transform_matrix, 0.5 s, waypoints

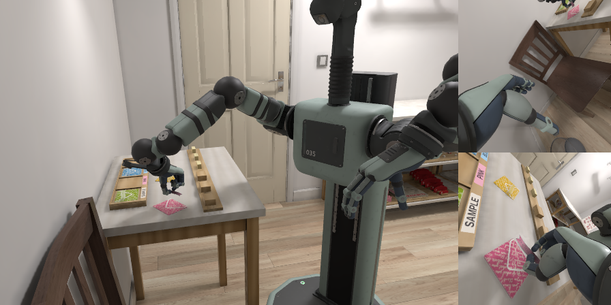R 478 -298 44, -7 -3 -100, -95 -29 7, 2, tips 15 27 90, 15 47 92, 5 36 58, -9 34 52. L 436 305 202, -1 0 -100, -77 64 0, 81, tips 13 10 103, 18 -89 104, 3 -89 105, -11 -90 102. Base. Camera 960 522 476, -63 -71 -31, -74 67 -3
right matrix: 0.294 -0.954 -0.065 0.478 -0.956 -0.293 -0.028 -0.298 0.008 0.071 -0.997 0.044; gripper: 0.002; thumb: 0.015 0.027 0.090; index: 0.015 0.047 0.092; middle: 0.005 0.036 0.058; ring: -0.009 0.034 0.052
left matrix: -0.638 -0.770 -0.008 0.436 -0.770 0.638 -0.002 0.305 0.007 0.005 -1.000 0.202; gripper: 0.081; thumb: 0.013 0.010 0.103; index: 0.018 -0.089 0.104; middle: 0.003 -0.089 0.105; ring: -0.011 -0.090 0.102
base: 0.000 0.000 0.000

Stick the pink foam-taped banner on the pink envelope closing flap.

right matrix: 0.229 -0.972 -0.060 0.481 -0.973 -0.229 -0.019 -0.289 0.005 0.063 -0.998 0.025; gripper: 0.001; thumb: 0.015 0.030 0.090; index: 0.015 0.044 0.090
